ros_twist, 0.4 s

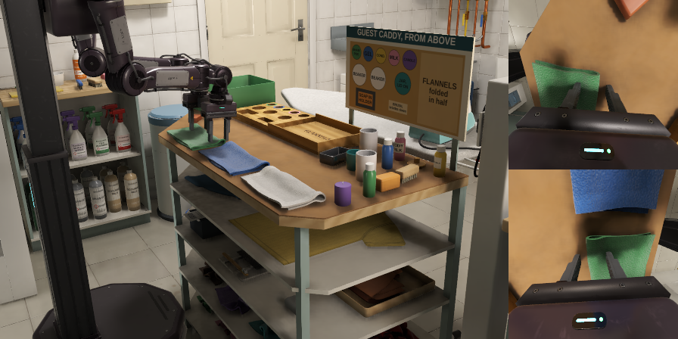R 430 -82 17, -9 0 -100, -100 0 9, 47. L 433 93 17, -9 0 -100, 100 1 -9, 47. Base. Camera -264 -1681 528, 43 84 -34, 88 -47 -4

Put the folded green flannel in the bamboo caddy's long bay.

right_twist: {linear: {x: 0.000, y: 0.002, z: 0.000}, angular: {x: 0.00, y: 0.00, z: 0.00}}
right_gripper: {position: 0.042}
left_twist: {linear: {x: 0.000, y: 0.000, z: -0.002}, angular: {x: 0.00, y: 0.00, z: 0.00}}
left_gripper: {position: 0.042}
cmd_vel: {linear: {x: 0.000, y: 0.000}, angular: {z: 0.000}}
